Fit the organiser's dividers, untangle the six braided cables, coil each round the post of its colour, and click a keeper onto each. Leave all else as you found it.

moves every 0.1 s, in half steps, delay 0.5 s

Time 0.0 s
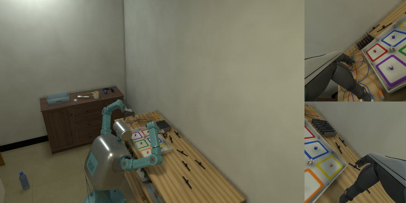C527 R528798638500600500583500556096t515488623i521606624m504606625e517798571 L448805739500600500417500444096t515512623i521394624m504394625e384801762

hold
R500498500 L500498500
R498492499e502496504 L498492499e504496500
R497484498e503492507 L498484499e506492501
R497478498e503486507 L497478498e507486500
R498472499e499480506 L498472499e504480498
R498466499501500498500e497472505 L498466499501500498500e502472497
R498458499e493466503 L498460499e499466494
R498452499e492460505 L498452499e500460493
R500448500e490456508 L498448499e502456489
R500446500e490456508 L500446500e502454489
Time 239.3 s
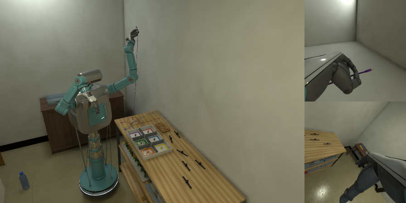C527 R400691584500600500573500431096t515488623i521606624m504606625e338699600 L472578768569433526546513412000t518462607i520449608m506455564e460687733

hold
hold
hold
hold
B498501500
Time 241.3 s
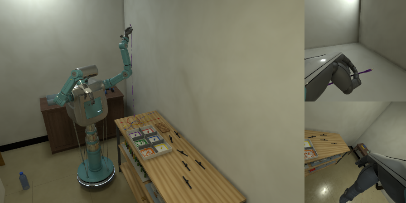C527 R384691617500600500573500432096t515488623i521606624m504606625e322699632 L455578802569433527547513412000t518462607i519449608m507456567e444687765

L503500495
hold
hold
hold
hold
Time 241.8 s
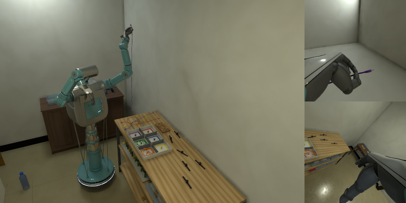C527 R385691616500600500573500432096t515488623i521606624m504606625e322699632 L455578801569433527547513413000t518462607i519449608m507456567e444687765

hold
hold
L500500496500502500500
L502500489500506500500
L504500479498512499500
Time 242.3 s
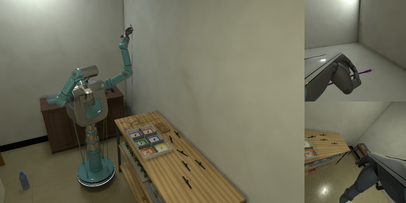C527 R385691615500600500573500432096t515488623i521606624m504606625e322699632 L456578800569433527547513413000t518462607i519449608m507456567e444687765

L505500468497516501500
L508500456497522501500
L512500446497526501500
L514502436496530500500
L515502427494534501500e480496471
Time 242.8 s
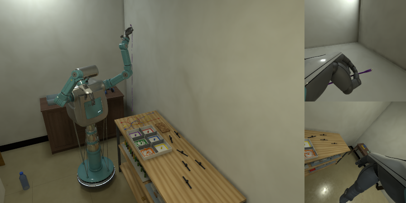C527 R385691615500600500573500432096t515488623i521606624m504606625e322699632 L456578799570433525544513411000t518462607i519449608m507456567e443687764

L516500421494538501500e484494483
L516500421494540501500e488490493
L516500421494542501500e489490495
L516500421495544504500e486488496
L517502419495544504500e484488492
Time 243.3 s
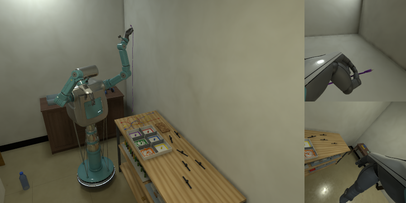C527 R385691615500600500573500432096t515488623i521606624m504606625e322699632 L459578787573433513526510404000t518462607i519449608m507456567e440686757

L514502420495544504500e480492483
L516500421497544505500
L516500421497544505500
L516502421500540504500
L516502421502536504500
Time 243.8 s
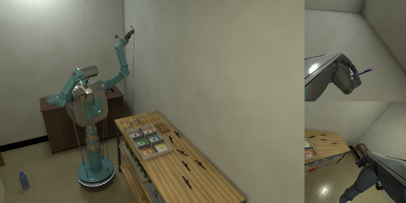C527 R385691615500600500573500432096t515488623i521606624m504606625e322699632 L464579765574434489490505401000t518462607i519449608m507456567e436683754

L518500422503530502500
L517500423505526503500
L514500431507520500500
L511500441511514497500
L509500454514506497500
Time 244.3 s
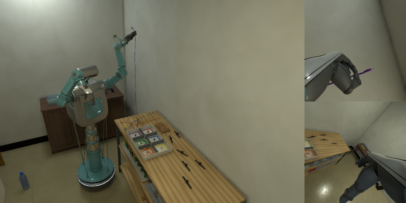C527 R385691615500600500573500432096t515488623i521606624m504606625e322699632 L468579741567436461451501413000t518462607i519449608m507456567e430682748

L508500465515500495500
L506500475516496493500
L503500483516492493500
L501500494512494496500
hold
